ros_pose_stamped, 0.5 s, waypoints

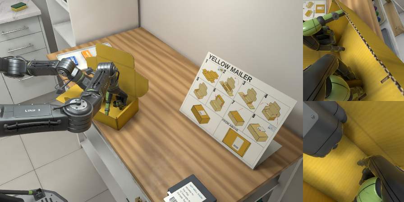R 547 -90 901, -38 -26 -89, 81 38 -46, 68, tips 8 -3 125, 15 115 119, 6 44 75, -10 40 66, -22 39 60. L 541 52 880, 35 26 -90, -45 89 8, 2, tips 17 -33 125, 21 -49 125, 4 -52 124, -12 -47 121, -27 -49 109. Base. Camera 170 -977 1761, 42 64 -65, 83 -56 0
right_pose: {position: {x: 0.5472, y: -0.0897, z: 0.9008}, orientation: {x: -0.515, y: -0.824, z: 0.217, w: 0.095}}
right_gripper: {position: 0.0676}
right_thumb: {thumb_x: 0.0081, thumb_y: -0.0031, thumb_z: 0.1248}
right_index: {index_x: 0.0150, index_y: 0.1154, index_z: 0.1194}
right_middle: {middle_x: 0.0059, middle_y: 0.0435, middle_z: 0.0746}
right_ring: {ring_x: -0.0103, ring_y: 0.0403, ring_z: 0.0663}
right_little: {little_x: -0.0215, little_y: 0.0395, little_z: 0.0597}
left_pose: {position: {x: 0.5411, y: 0.0524, z: 0.8798}, orientation: {x: -0.220, y: 0.950, z: 0.088, w: 0.205}}
left_gripper: {position: 0.0019}
left_thumb: {thumb_x: 0.0166, thumb_y: -0.0332, thumb_z: 0.1253}
left_index: {index_x: 0.0212, index_y: -0.0485, index_z: 0.1248}
left_middle: {middle_x: 0.0042, middle_y: -0.0517, middle_z: 0.1243}
left_ring: {ring_x: -0.0119, ring_y: -0.0470, ring_z: 0.1209}
left_little: {little_x: -0.0271, little_y: -0.0489, little_z: 0.1087}
base: {forward: 0.0000, left: 0.0000, turn_left: 0.000}

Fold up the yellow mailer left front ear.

right_pose: {position: {x: 0.5020, y: -0.0900, z: 0.8844}, orientation: {x: -0.588, y: -0.765, z: 0.226, w: 0.136}}
right_gripper: {position: 0.0826}
right_thumb: {thumb_x: 0.0243, thumb_y: -0.0236, thumb_z: 0.1188}
right_index: {index_x: 0.0202, index_y: 0.1053, index_z: 0.1247}
right_middle: {middle_x: 0.0062, middle_y: 0.0437, middle_z: 0.0753}
right_ring: {ring_x: -0.0104, ring_y: 0.0404, ring_z: 0.0662}
right_little: {little_x: -0.0210, little_y: 0.0386, little_z: 0.0588}
left_pose: {position: {x: 0.5302, y: 0.0548, z: 0.8629}, orientation: {x: -0.216, y: 0.952, z: 0.100, w: 0.194}}
left_gripper: {position: 0.0000}
left_thumb: {thumb_x: 0.0166, thumb_y: -0.0508, thumb_z: 0.1197}
left_index: {index_x: 0.0208, index_y: -0.0428, index_z: 0.1225}
left_middle: {middle_x: 0.0046, middle_y: -0.0518, middle_z: 0.1238}
left_ring: {ring_x: -0.0119, ring_y: -0.0471, ring_z: 0.1209}
left_little: {little_x: -0.0273, little_y: -0.0490, little_z: 0.1087}
base: {forward: -0.0003, left: 0.0000, turn_left: 0.000}
